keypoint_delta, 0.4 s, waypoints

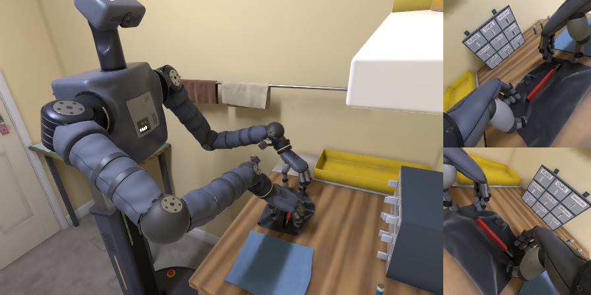R 158 593 668, 4 99 12, 99 -3 -11, 46, tips 15 16 125, 21 77 125, 4 77 125, -12 78 122, -28 80 109. L 224 592 829, -6 99 -11, -72 3 69, 41, tips 15 -19 124, 21 -75 126, 4 -75 125, -13 -75 122, -28 -77 109. Base. Camera 768, -4 44 90, 100 8 0

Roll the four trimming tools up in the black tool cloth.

R499517499495501500504500502t500498500i500502500m500502500r500502500l500502500 L502517501500501503497501500t500499500i500500500m500501500r500500500l500500500 B500500500
